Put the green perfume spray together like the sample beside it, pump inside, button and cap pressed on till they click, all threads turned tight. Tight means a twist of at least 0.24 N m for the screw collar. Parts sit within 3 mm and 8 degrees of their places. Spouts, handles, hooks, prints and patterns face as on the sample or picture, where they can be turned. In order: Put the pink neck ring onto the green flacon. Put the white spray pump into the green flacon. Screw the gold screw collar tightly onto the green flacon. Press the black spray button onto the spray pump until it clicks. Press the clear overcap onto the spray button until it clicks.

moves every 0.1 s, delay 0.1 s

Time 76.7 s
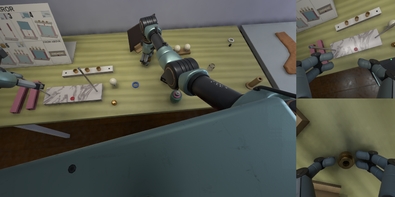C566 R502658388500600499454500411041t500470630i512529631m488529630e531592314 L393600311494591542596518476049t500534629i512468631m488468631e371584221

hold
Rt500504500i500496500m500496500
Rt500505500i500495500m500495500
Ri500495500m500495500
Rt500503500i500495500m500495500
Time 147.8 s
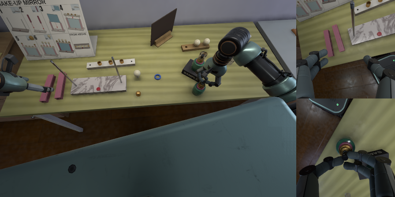C566 R571634332500600499434501575001t500488630i512510631m488502628e622591274 L393607312492590542596519478082t500550645i512451646m488451646e375591220

R501498499
R501496499
hold
hold
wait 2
R502494501
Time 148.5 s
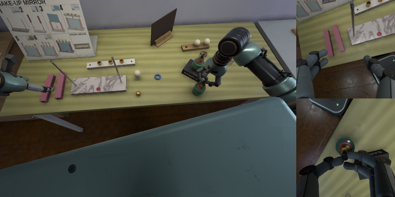C566 R571633332500600499434501575001t500488630i512510631m488502628e622591274 L393607311492590542596519478082t500550645i512451646m488451646e375591220

R504489502
R506490503
R506493503
R504496502
hold
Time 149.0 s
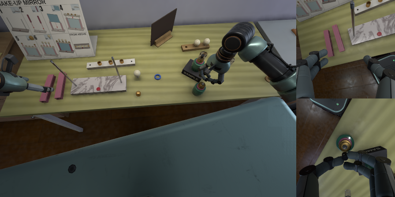C566 R573630334500600499434501575001t500488630i512510631m488502628e625585276 L393607311492590542596519478082t500550645i512451646m488451646e374591220

hold
hold
R500500498501500500500
R499501497502500501500
R498502496503500501500
R497502495503501500500
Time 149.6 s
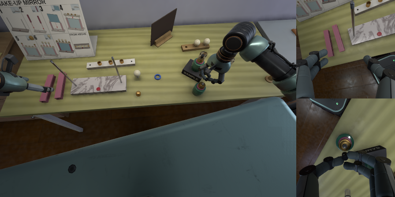C566 R573630334500600500434499575001t500488630i512510631m488502628e626583275 L393607311492590542596519478082t500550645i512451646m488451646e375591220

R497502496502501500500
R496502496502501501500
R498502497
R499503498501500500500
R500504498
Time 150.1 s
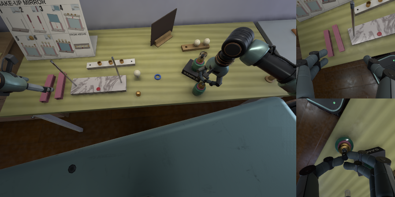C566 R571632332499600504435496576001t500488630i512510631m488502628e628579274 L393607311492590542596519478082t500550645i512451646m488451646e375591220

R500503498
R500502499
R500501499
R500501499
R501503499
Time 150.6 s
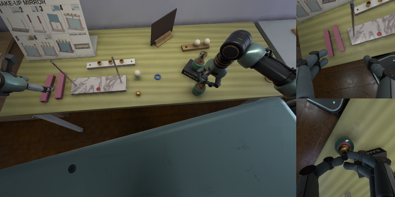C566 R571633332499600505435496576001t500488630i512510631m488502628e627582273 L393607311492590542596519478082t500550645i512451646m488451646e375591220

R501503499
R500502499
R500501499
R501499499
hold
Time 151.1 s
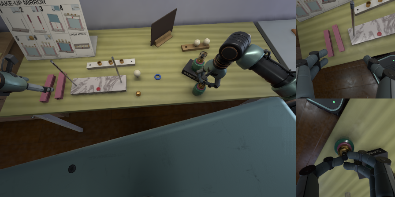C566 R571635332499600505435496576001t500488630i512510631m488502628e627584273 L393607312492590542596519478082t500550645i512451646m488451646e375591220

hold
hold
hold
hold
Rt500505497i500492496
Rt500502499i500497499
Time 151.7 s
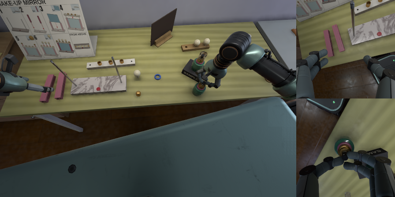C566 R571635332499600505435496576001t500488630i512510631m488502628e627583273 L393607311492590542596519478082t500550645i512451646m488451646e375591220

Rt500499500i500501500
Rt500498500i500502500m500502500
Rt500497500i500503500m500504500
Rt500496500i500504500m500505500
Rt500490499i500510499m500515501
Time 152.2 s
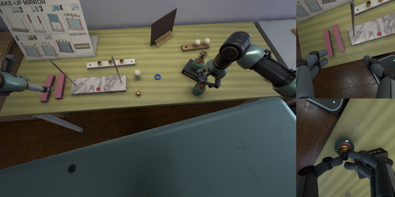C566 R571635332499600505435496576006t500486630i512513631m488505628e627583273 L393607311492590542596519478082t500550645i512451646m488451646e375591220

Rt500488499i500512499m500518502
Rt500491500m500516502
R500499499t500496500i500505500
Rt500499501
hold
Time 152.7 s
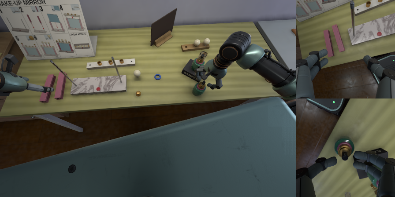C566 R571635332499600505435496576033t500474629i512525631m488524630e627583273 L393607311492590542596519478082t500550645i512451646m488451646e375591220

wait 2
Rt500500499
R500495499
R500490499
R500487499
R500486499
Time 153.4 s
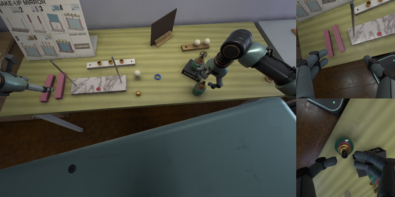C566 R571632332499600505435496576034t500474629i512525631m488524630e628581273 L393607311492590542596519478082t500550645i512451646m488451646e374591220

R501487499
R501488499
R500492499
hold
hold
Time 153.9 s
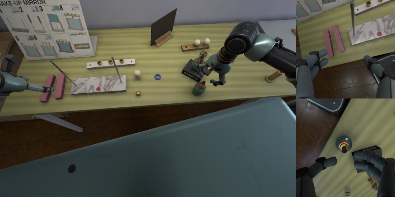C566 R571627332499600505435496576034t500474629i512525631m488524630e630573276 L393607311492590542596519478082t500550645i512451646m488451646e375591220

R501504498t500503500i500498500m500498500
R501510498t500501500i500499500m500499500
R501513498t500503499i500497499m500498499
R501512498t500499500i500499500m500500501
R500511498t500502500i500498500m500498500
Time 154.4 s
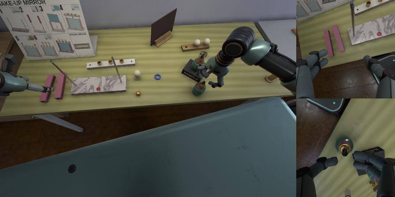C566 R571631332499600505435496576030t500476629i512523630m488523630e629577275 L393607311492590542596519478082t500550645i512451646m488451646e374591220

R500509498t500502501i500497501m500498501
R500505498t500501500i500499500m500499500
Rt500504499i500497499m500497499
Rt500500499i500499500m500499500
Rt500502499i500497499m500497499
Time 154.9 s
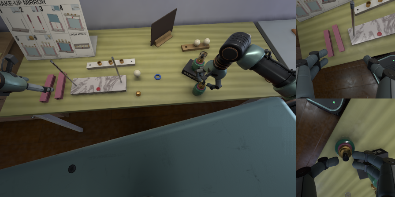C566 R571635331499600505435496576025t500479629i512520630m488521630e627583272 L393607311492590542596519478082t500550645i512451646m488451646e374591220

Rt500499500i500499500m500500501
Rt500502501i500497500m500497500
Rt500504502i500496501m500496501
Rt500504501i500496501m500495500
Rt500504500i500495500m500495500
Rt500504500i500495500m500495500
Ri500495500m500495500
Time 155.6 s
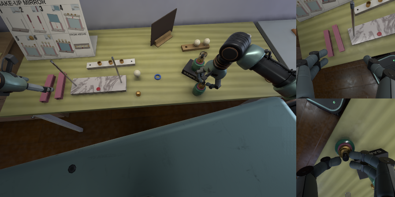C566 R571635331499600505435496576012t500484630i512513631m488514631e627583272 L393607311492590542596519478082t500550645i512451646m488451646e375591220

Rt500503500i500495500m500495500
Rt500504500i500495500m500495500
Rt500499500i500500499m500495500
Ri500501499m500495500
Rt500502498i500497498m500500499
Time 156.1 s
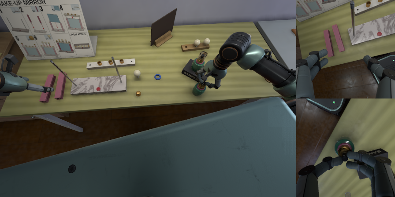C566 R571635331499600505435496576006t500486630i512511631m488507631e627583273 L393607311492590542596519478082t500550645i512451646m488451646e375591220

Rt500505497i500495498m500500498
Rt500506497i500494498m500499498
hold
hold
R500499499500495500500t500505498i500493497m500499500
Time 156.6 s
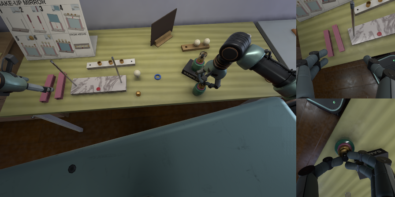C566 R571635331499600505435496576004t500487629i512511631m488505629e627583272 L393607311492590542596519478082t500550645i512451646m488451646e375591220

R500499500500491500500m500499500
R500499500500489500500
R500499500500490500500
R501499499500494500500
R501499499
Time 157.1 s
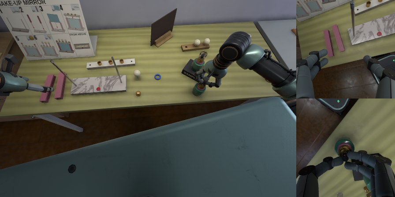C566 R570635332498600504423496564003t500487630i512511631m488505629e627583273 L393607311492590542596519478082t500550645i512451646m488451646e375591220

hold
R500499499
Rt500504498i500494497
Rt500501499i500498499
Rt500499500i500501500m500501500
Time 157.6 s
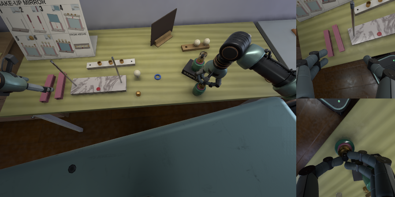C566 R570635332498600504423496564003t500487630i512511631m488504629e627583273 L393607311492590542596519478082t500550645i512451646m488451646e375591220

Rt500498500i500502500m500502500
Rt500496500i500504500m500504500
Rt500495500i500504500m500505500
Rt500489500i500511499m500516501
Rt500490501i500511500m500516502
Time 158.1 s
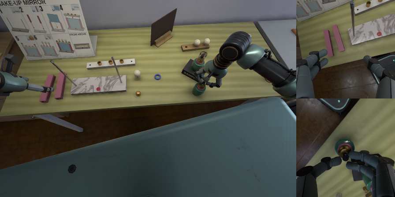C566 R570635332498600504423496564012t500482630i512515631m488509629e627583273 L393607311492590542596519478082t500550645i512451646m488451646e375591220

Ri500508500m500513502
Rt500497500i500504500m500507501
hold
Rt500500499
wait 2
R500498499
R500494499
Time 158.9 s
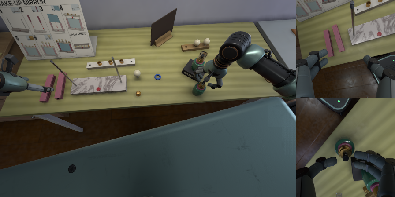C566 R570635332498600504423496564034t500474629i512525631m488525631e627583273 L393607311492590542596519478082t500550645i512451646m488451646e375591220

R501489499
R501486499
R500486499
R500487499
R500488499
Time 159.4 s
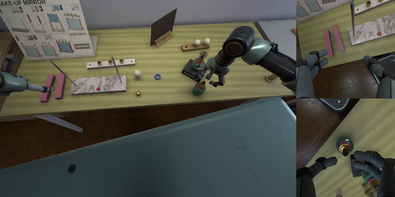C566 R570630332499600504423496564034t500474629i512525631m488525631e630576275 L393607311492590542596519478082t500550645i512451646m488451646e374591220

hold
R500497498
R501499498
hold
hold
